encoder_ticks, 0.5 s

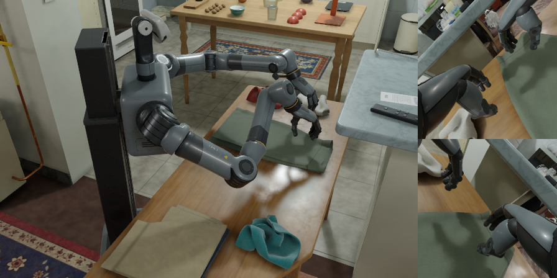R joints 53 28 -42 101 24 -98 63, 646 -50 799, 0 0 -100, 99 -14 0, 44, tips 17 17 124, 26 77 125, 6 77 125, -15 77 121. L joints 63 51 -48 91 75 -65 5, 693 114 810, 0 0 -100, -73 69 0, 44, tips 17 -16 124, 26 -77 125, 6 -77 124, -15 -77 121. Torso joints 438. Base. Camera 115 -1265 1657, 11 82 -57, 99 -14 -1
2645,2362,1566,3194,2326,936,2767,44,17,17,124,26,77,125,6,77,125,-15,77,121,2763,2623,1506,3082,2900,1308,2100,44,17,-16,124,26,-77,125,6,-77,124,-15,-77,121,438,0,0,2048

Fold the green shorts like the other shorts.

2642,2362,1568,3199,2320,924,2780,44,17,16,124,26,77,125,6,77,125,-15,77,121,2767,2603,1482,3091,2821,1314,2214,44,17,-16,124,27,-76,124,6,-77,124,-15,-77,121,438,0,0,2048
